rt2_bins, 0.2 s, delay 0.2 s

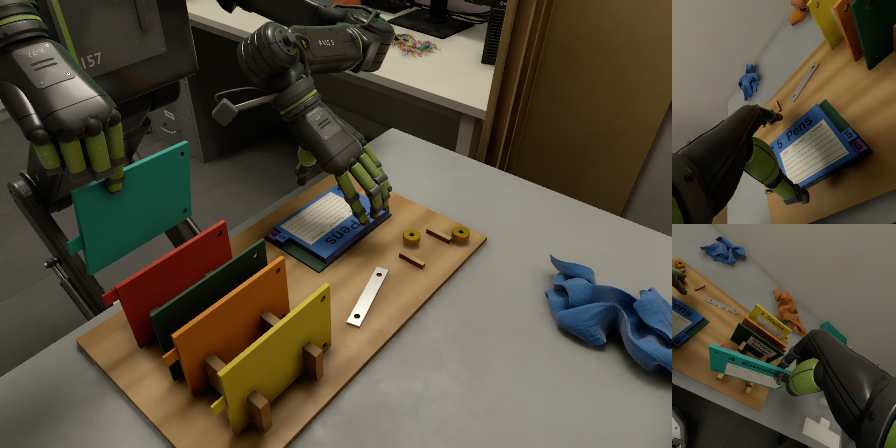R 415 -202 1021, -2 0 -100, 100 1 -2, 0, tips 15 38 124, 17 54 126, 6 45 63, -10 41 56, -22 42 51. L 467 85 860, 0 16 -99, -100 3 1, 96, tips 16 20 118, 22 -110 122, 4 -114 120, -13 -118 115, -28 -113 96. Base. Camera 870 -369 1314, -51 58 -64, 75 66 -1

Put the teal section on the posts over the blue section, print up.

0 164 135 132 128 153 128 255 128 128 128 128 128 128 128 128 128 128 128 128 128 128 128 133 125 148 123 95 130 0 128 128 128 128 128 128 128 129 129 128 128 128 128 129 129 128 128 128
